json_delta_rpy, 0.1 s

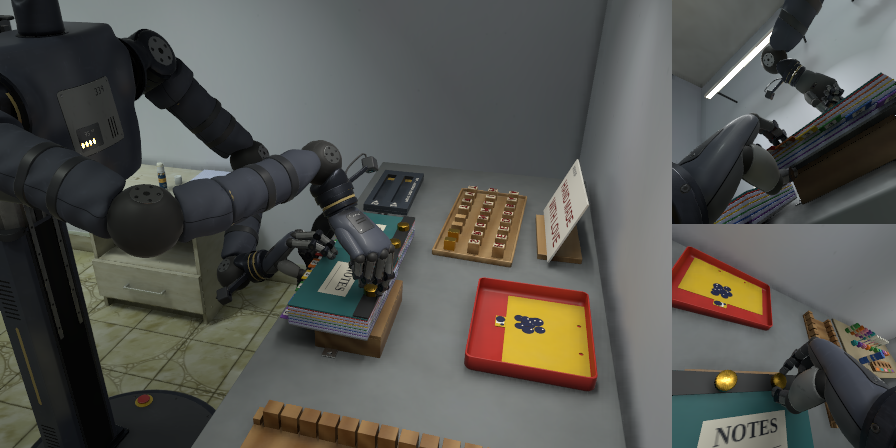R 620 10 890, 0 0 -100, 89 -45 0, 11, tips 15 29 124, 15 64 125, 7 45 63, -10 42 56, -22 42 51. L 501 117 848, 98 3 -19, -19 -1 -98, 35, tips 14 -22 124, 23 -72 125, 5 -72 124, -11 -43 56, -22 -42 51. Base. Camera 854 -807 1433, -30 84 -45, 94 33 -2

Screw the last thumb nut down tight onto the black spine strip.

{"right": {"rotation": {"roll": 0.0, "pitch": 0.0, "yaw": 2.3}, "grip": 0.14, "index": {"index_x": -0.1, "index_y": 1.4, "index_z": 0.2}}, "left": {"grip": 0.20}}
